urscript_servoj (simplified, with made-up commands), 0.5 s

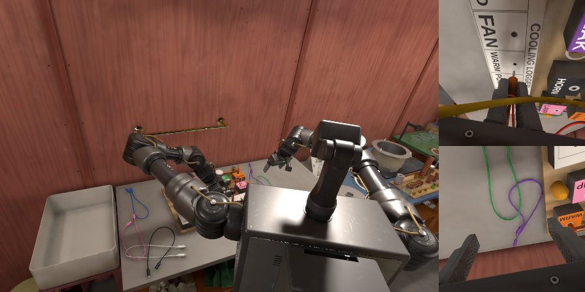R joints 101 -2 -114 60 -54 8 126, 695 15 161, 34 21 -92, -54 84 0, 90. L joints 103 57 -122 120 -36 1 80, 480 252 104, 19 -49 -85, 93 37 0, 11. Torso joints 719. Camera -417 213 922, 86 8 -51, 13 -99 7
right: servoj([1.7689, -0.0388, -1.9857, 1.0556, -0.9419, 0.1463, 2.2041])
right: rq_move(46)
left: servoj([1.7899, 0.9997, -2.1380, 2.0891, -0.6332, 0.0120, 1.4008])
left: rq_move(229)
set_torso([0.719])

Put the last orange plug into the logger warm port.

right: servoj([1.7670, -0.0423, -1.9881, 1.0452, -0.9408, 0.1520, 2.1995])
left: servoj([1.7174, 0.9881, -2.1429, 2.0546, -0.5888, -0.0158, 1.3541])
left: rq_move(255)
